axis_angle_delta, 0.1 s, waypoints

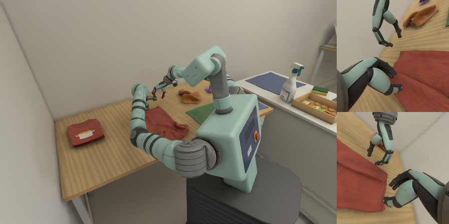R 614 -263 897, 7 5 -100, 82 57 9, 31, tips 13 18 104, 18 61 105, 3 61 105. L 618 -135 872, 0 0 -100, -58 82 0, 27, tips 13 -20 104, 17 -59 105, 3 -59 105. Base. Camera -84 643 1523, 48 -69 -55, -84 -55 -4

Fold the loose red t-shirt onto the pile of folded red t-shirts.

right position: 0.8 0.5 0.0; rotation: -0.19 0.35 0.92 0.8; gripper: 3.2; thumb: 0.0 0.0 0.0; index: 0.0 0.1 0.0; middle: 0.0 0.1 0.0
left position: -1.2 1.0 0.0; gripper: 3.3; thumb: 0.0 0.3 0.0; index: 0.0 -0.3 0.0; middle: 0.0 -0.4 0.0
base: 0.0 0.0 0.0
